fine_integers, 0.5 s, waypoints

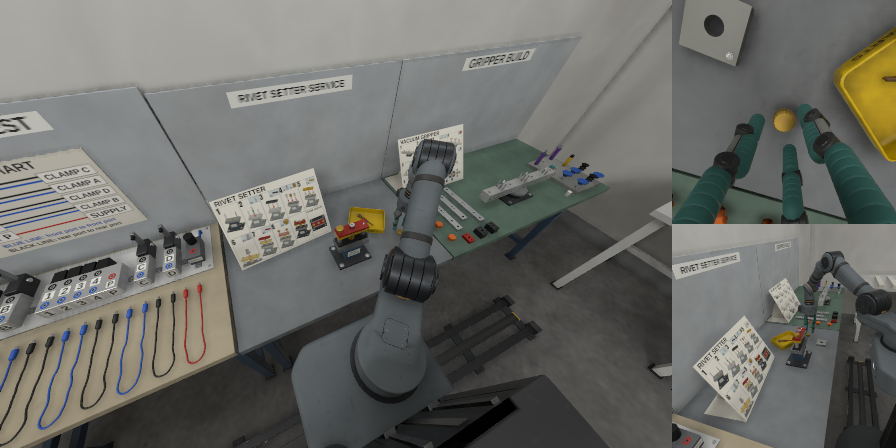R 493 -394 48, 1 0 -100, 43 90 0, 43. Camera 12 138 823, 60 -26 -75, -40 -92 0
49274,-39388,4778,6841,30608,-4,4269

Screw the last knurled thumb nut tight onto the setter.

49285,-39448,1890,6842,30581,-23,4273
